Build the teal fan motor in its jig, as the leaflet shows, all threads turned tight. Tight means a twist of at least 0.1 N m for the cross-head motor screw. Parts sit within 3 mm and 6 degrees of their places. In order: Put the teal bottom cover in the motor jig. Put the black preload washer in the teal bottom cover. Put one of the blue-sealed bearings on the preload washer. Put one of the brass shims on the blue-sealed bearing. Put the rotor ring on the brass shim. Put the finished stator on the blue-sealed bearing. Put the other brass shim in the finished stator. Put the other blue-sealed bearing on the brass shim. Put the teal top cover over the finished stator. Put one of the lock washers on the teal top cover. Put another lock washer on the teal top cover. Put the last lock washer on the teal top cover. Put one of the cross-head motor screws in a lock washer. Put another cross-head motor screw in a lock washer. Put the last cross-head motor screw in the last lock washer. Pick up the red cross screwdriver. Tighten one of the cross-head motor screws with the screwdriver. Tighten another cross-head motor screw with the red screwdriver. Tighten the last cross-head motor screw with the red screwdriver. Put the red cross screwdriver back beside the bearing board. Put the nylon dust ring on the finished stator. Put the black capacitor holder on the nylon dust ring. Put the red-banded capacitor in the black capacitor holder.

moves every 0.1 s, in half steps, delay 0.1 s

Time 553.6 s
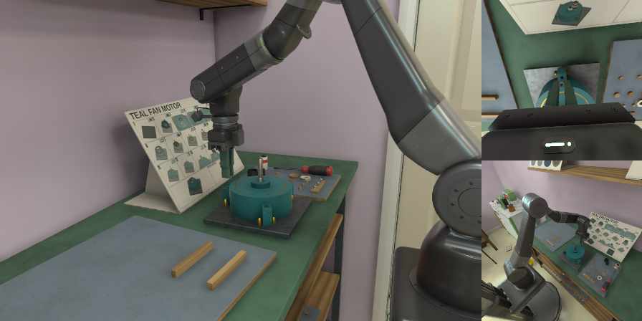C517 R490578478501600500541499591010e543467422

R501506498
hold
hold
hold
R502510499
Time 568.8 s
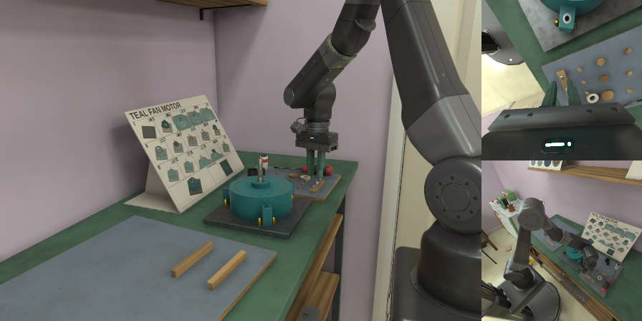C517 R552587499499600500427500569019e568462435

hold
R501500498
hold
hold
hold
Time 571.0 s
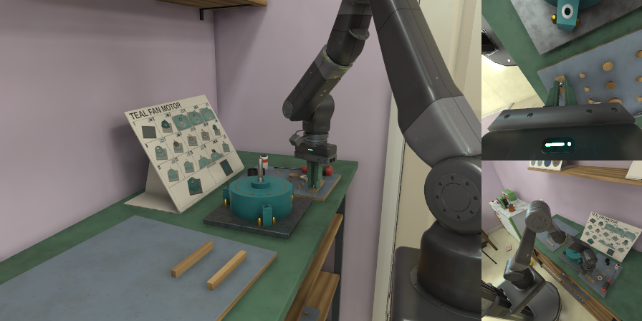C517 R552595499500600500427500569010e566466440

R495458491
R490440480499496498500
R473428458500482500500
R457430436500468500500
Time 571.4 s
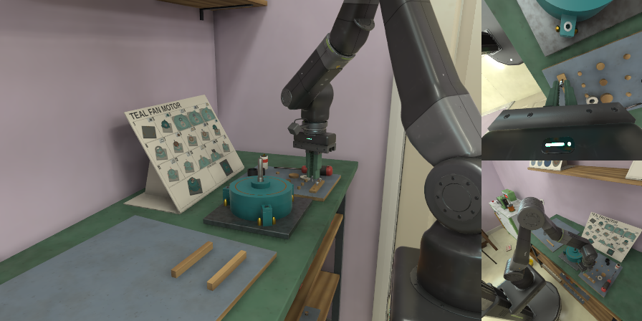C517 R550585496500600500425500567010e568462434

R443440417500458500500
R436452407498456501500
R432462402498454501500
R431472398498454501500
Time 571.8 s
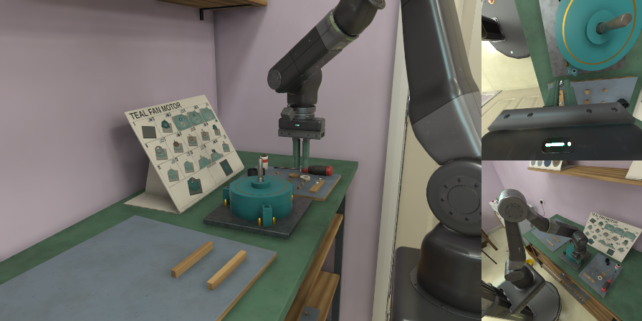C517 R537573478500600500409500541010e569454417

R431482398498454501500
R432488400498454501500
R436496407498456501500
R443504417499462502500
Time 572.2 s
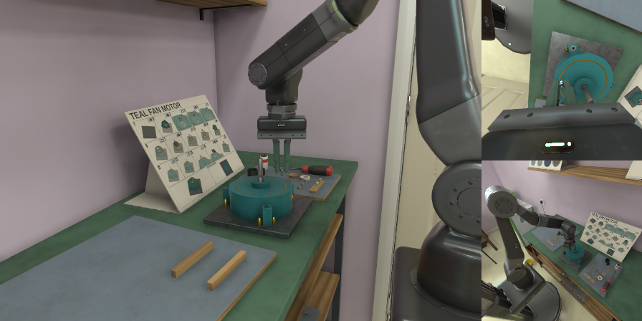C517 R524569459500600500401500512010e570451405

R458516440499474502500
R474528462498486501500
R486538481498494501500
R495538491
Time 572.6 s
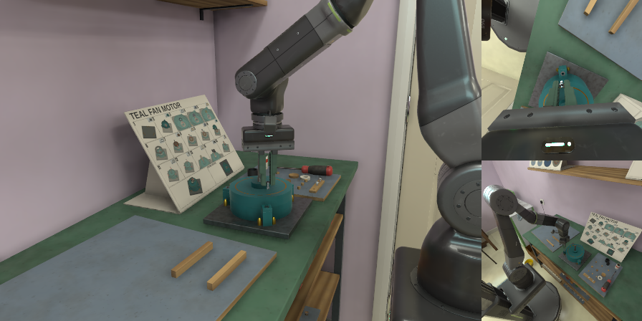C517 R514573445500600500400500490010e566451401

R501528496
R502516499
R502508499
hold
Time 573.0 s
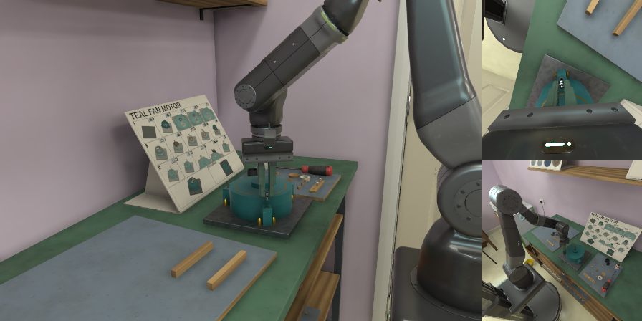C517 R514579445500600499400500490010e562453402

R500500500
hold
R502500499
hold
hold
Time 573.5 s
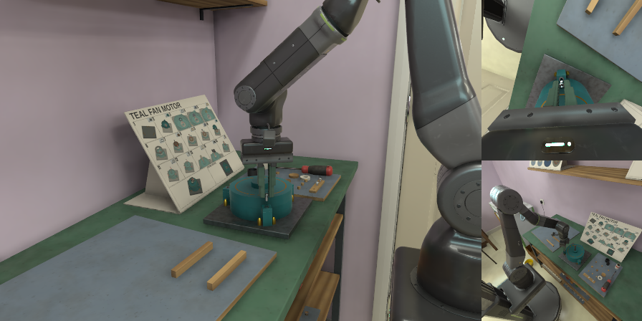C517 R514579445500600499400500490010e562453403

hold
R500508500
R502518499499500502500
R502518499
R502510499
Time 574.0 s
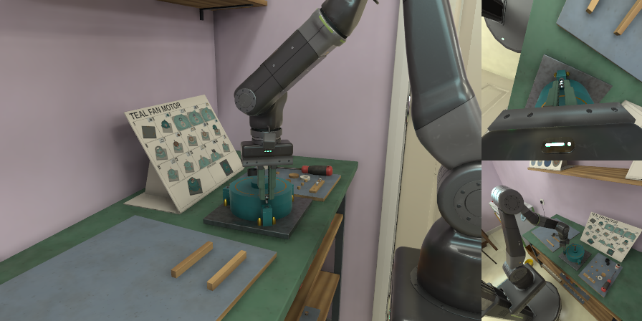C517 R514581445499600499400499490010e561454404

R500506500
R500506500
hold
hold
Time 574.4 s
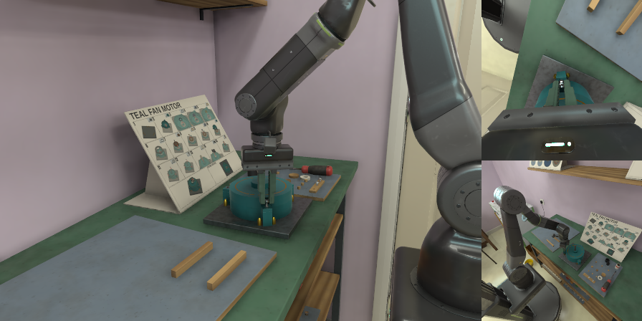C517 R514583445499600499400499490010e559454404

hold
hold
R502500499
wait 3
R500502500
R500506500
R500508500
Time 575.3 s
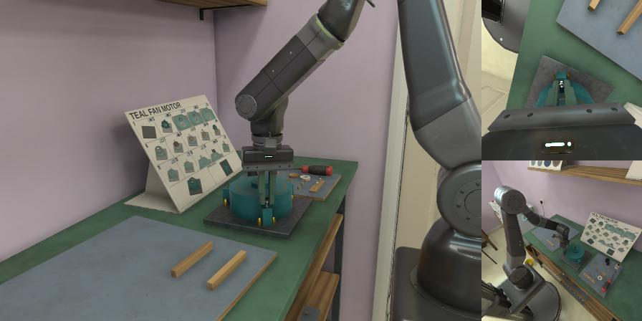C517 R514583445499600499400499490010e559455405

R502508499
hold
hold
R502502499500500500510
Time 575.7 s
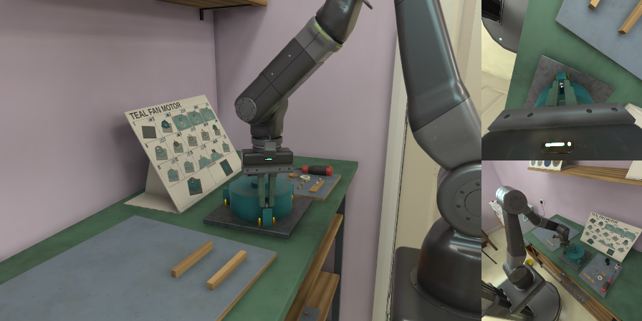C517 R514585445499600499400499490010e558455405

R502502499500500500505
hold
hold
hold
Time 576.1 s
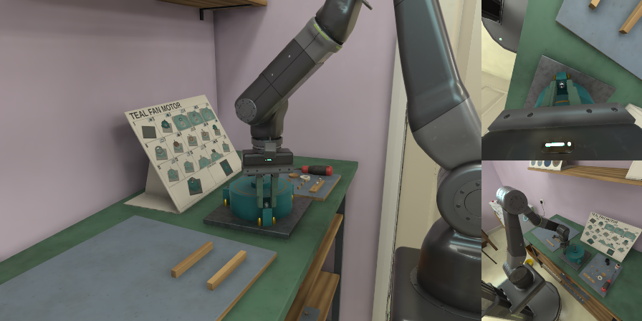C517 R514585445499600499400499490019e557455405

hold
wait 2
R499492498
R502482499
R506464505
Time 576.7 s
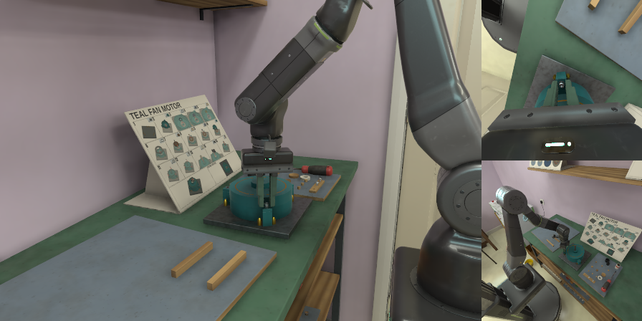C517 R514584445499600499400499490015e558455405

R513450515500504500504
R528452537499526498500
R544464562499550498500
R557482583500564500500
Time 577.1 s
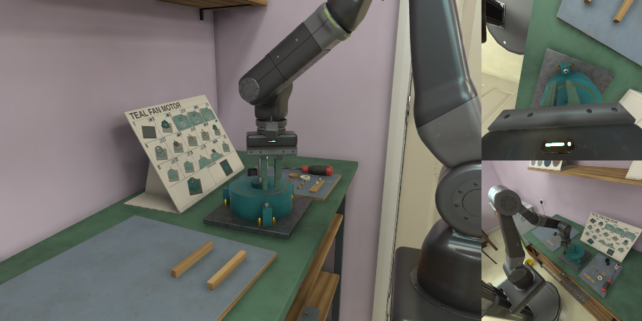C517 R518575451499600499400499503019e564452404

R564494593500570500500
R568500598501572498500
R568504598501572498500
R568510598501570498500
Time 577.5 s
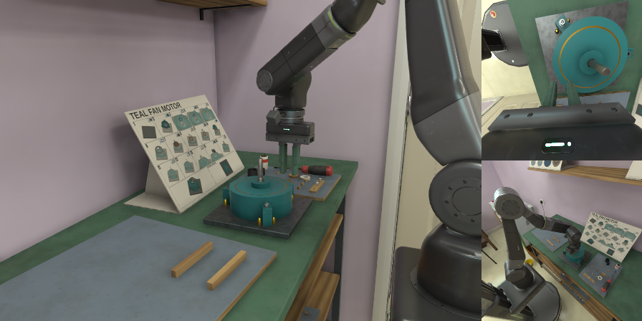C517 R530574469499600499412499547019e568453411

R567514597501570498500
R567518595501570498500
R566520591502568499500
R558522580502562499500
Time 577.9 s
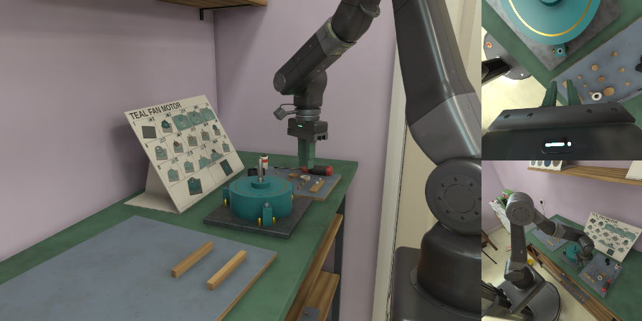C517 R546577492499600499453500588019e569457425

R548524567501554498500
R531526547501538498500
R519528528502520499500
R510530512
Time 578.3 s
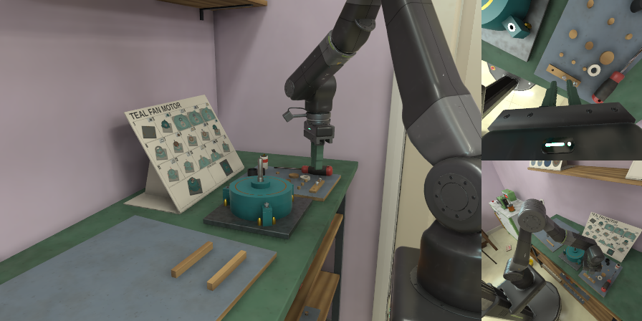C517 R554583505500600500485500599019e570462437

R506530505
R502522499
R501512498
R499504498
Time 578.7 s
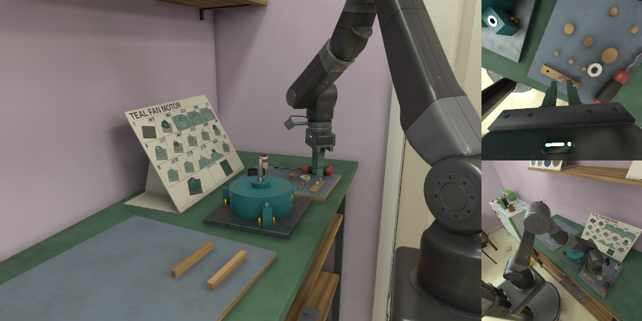C517 R556588507500600500487500599019e569465441

hold
R499500498
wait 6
R501498496
hold
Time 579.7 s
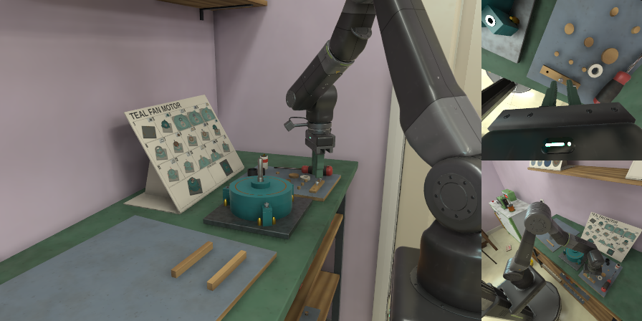C517 R555589507500600500486500599019e569466441

hold
hold
R499512498
R499524496
R501526496
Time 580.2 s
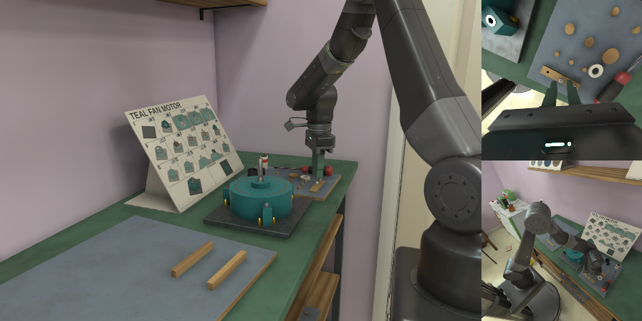C517 R555590507500600500486500599019e568466442

R501520496
R501510498
R501502498
hold
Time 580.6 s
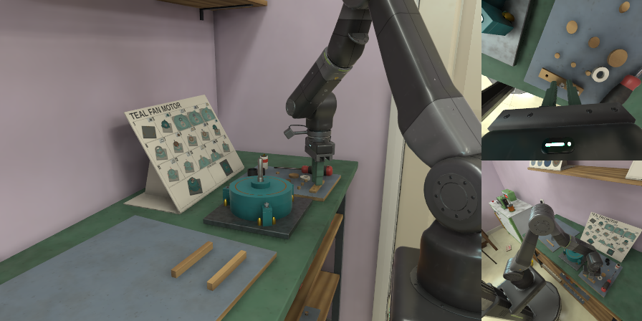C517 R555594506500600500486500599019e567468444

R501498498500502500481
hold
hold
hold
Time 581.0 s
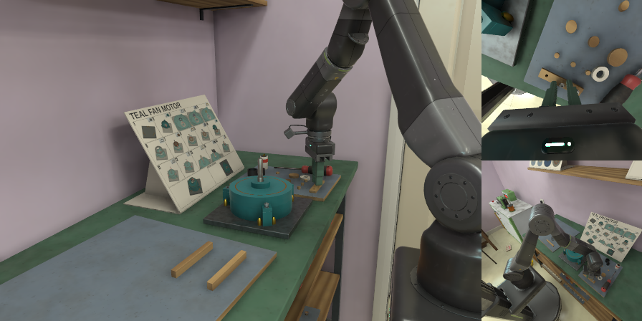C517 R555595506500600500487500599019e567468444

hold
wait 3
R499490498
R499480496
R491460492
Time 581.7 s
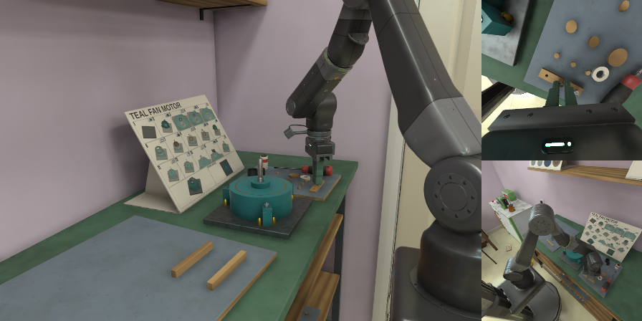C517 R555594506500600500487500599010e567468444

R477442486
R449436476500510500500
R422440465500522500500
R404448458500528500500
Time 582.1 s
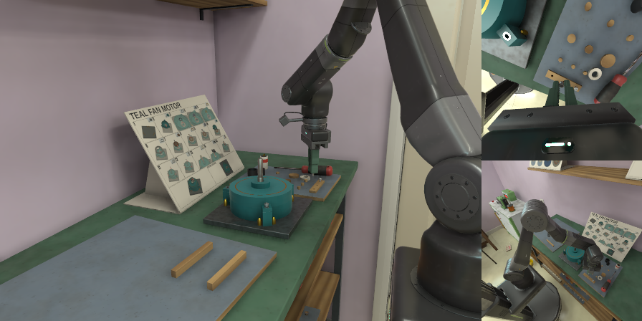C517 R550583504500600500490500600010e568463436

R394456455500528500500
R391462452500526500500
R390466450498526501500
R390476450499528502500
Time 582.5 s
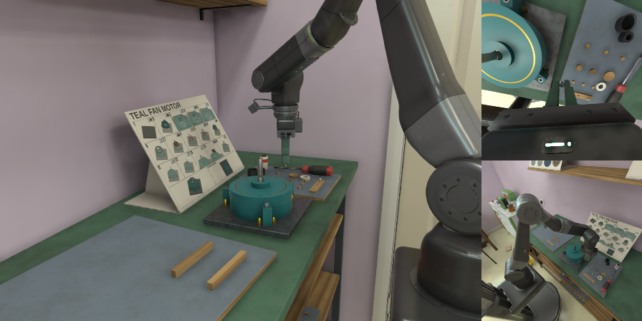C517 R527574494501600501511499599010e561461427

R389486451501528502500
R391492452501526502500
R400498455498524501500
R424510465499520502500
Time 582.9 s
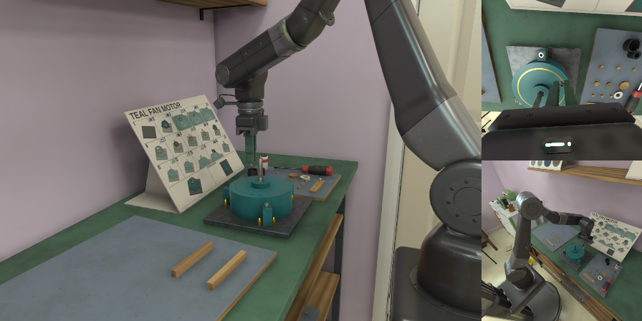C517 R503570484501600501531499595010e552462422

R446522475501516502500
R471528486
R488534493
R498526499
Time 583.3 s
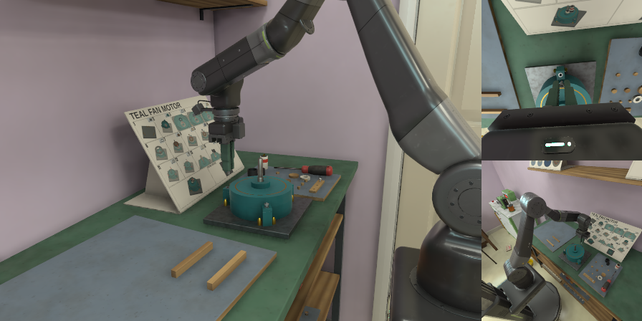C517 R490574478500600500541499591010e544466421

R501516498
hold
R501502498
R502500499
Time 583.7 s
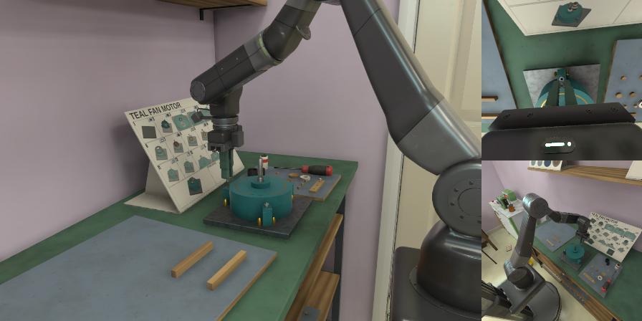C517 R490578478500600500541500591010e543467422

hold
hold
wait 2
R501508498502500499500
R501518498504500501500
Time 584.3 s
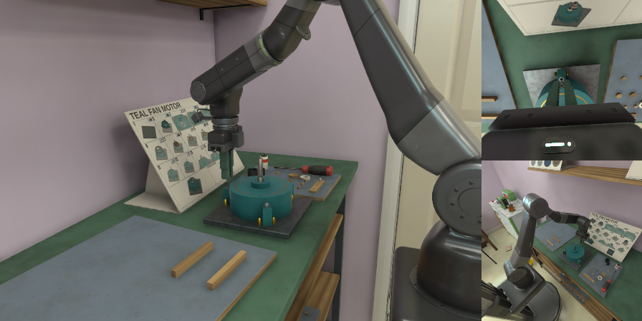C517 R490579478500600500541500591010e542467422

R501516498
R501508498
R502506499
R502506499
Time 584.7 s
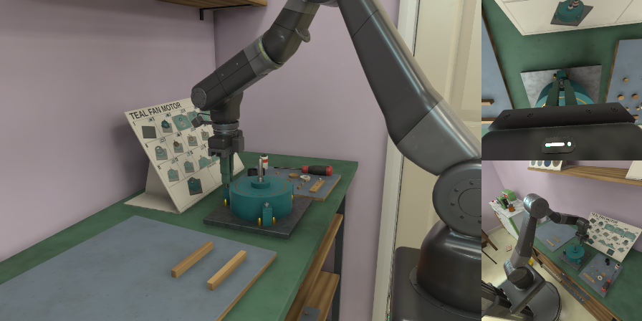C517 R490582478500600502541498591010e541468422

R501504498
hold
hold
R502498499
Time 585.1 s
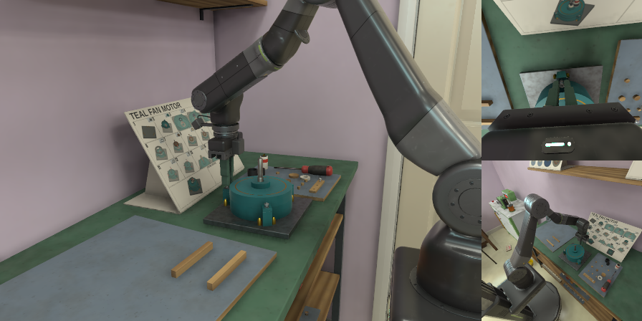C517 R490583478500600502541498591010e541468423

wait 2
R501502498
R501506498
R501508498
R502508499
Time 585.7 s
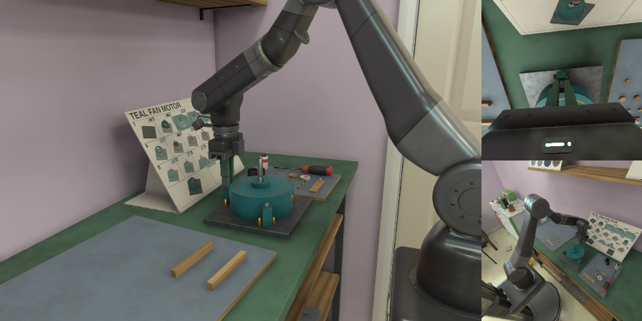C517 R490584478500600502541498591010e541469423

hold
hold
R501500498500500500510
R501500498500500500505
hold
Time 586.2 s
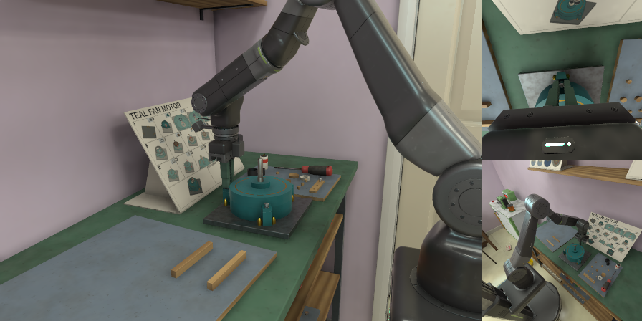C517 R490585478500600502541498591010e540469423

hold
hold
hold
R502492499
R502482499
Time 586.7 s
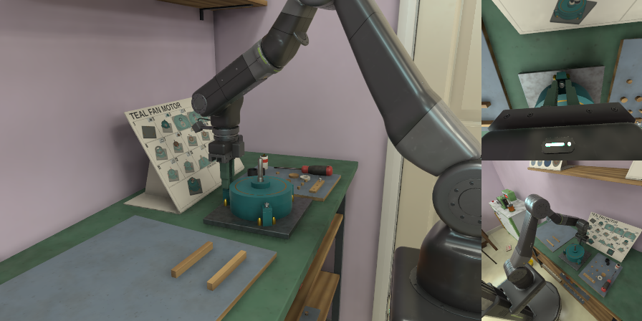C517 R490585478500600502541498591015e540469423

R509462503
R522450510500500500504
R549454523500496500500
R576468537499490498500
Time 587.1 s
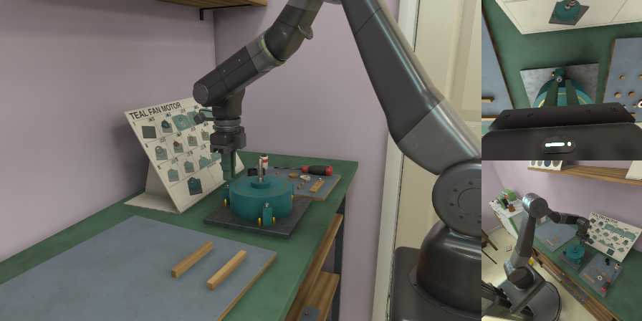C517 R492578479500600502541498591015e544466422

R596482548500486500500
R606496551500486500500
R608504553499488498500
R606506553499488498500
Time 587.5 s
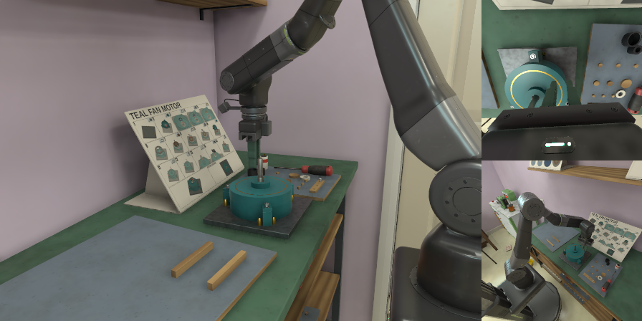C517 R511574489499600502533498594019e554462425

R606508553500486500500
R608512553500486500500
R608516551499488498500
R603518550499488498500
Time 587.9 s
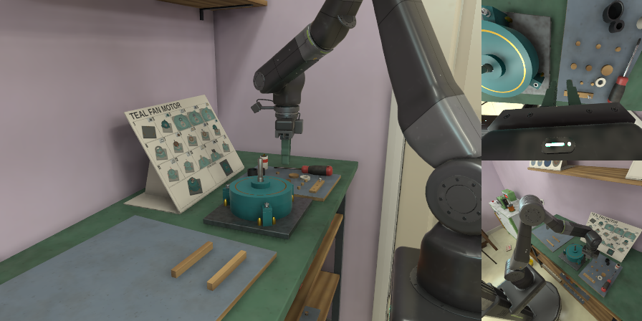C517 R531576499499600501525499597019e563462432

R591518545499488498500
R579518539500490500500
R556522527500492500500
R536526516
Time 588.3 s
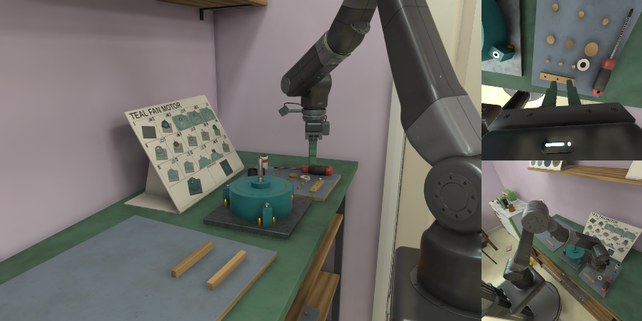C517 R554580511499600500515500599019e570464440

R519530507
R509528503
R504522499
R501514498
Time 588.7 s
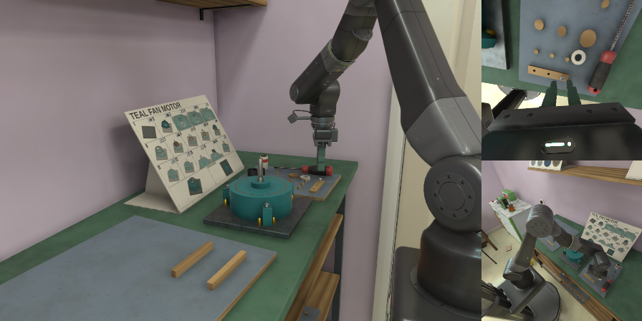C517 R559587514500600500513500599019e571467445

hold
R501500498
hold
hold
R501512498
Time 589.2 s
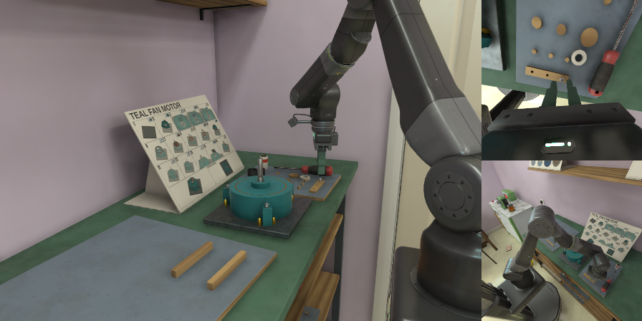C517 R559589514500600500513500599019e570468446

R502526499502498499500
R500528500
R499520498500500500500
R499508498
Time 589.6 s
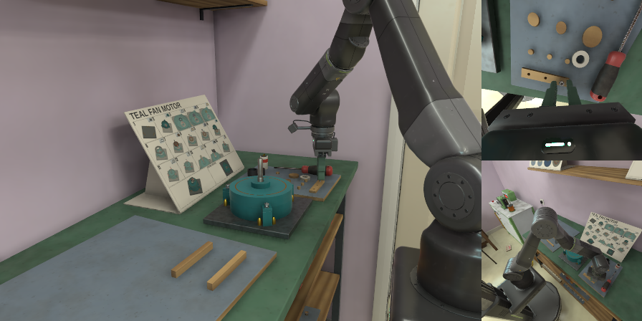C517 R559594514500600500512500599019e569470448

R501502498
R501500498500500500481
hold
hold
